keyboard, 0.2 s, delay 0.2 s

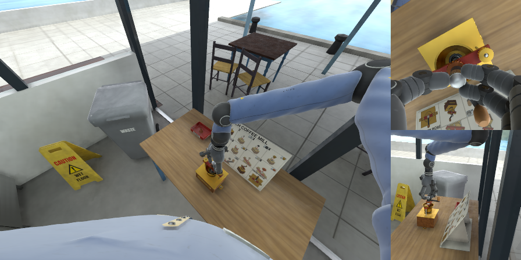R 98 712 346, -1 100 0, -23 0 97, 12, tips 0 -19 159, 15 16 160, -15 15 160. Camera 919, 0 77 64, 100 0 0

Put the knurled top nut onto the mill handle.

> q10 z12 thumb 0 -3 0 index 0 4 0 middle 0 4 0
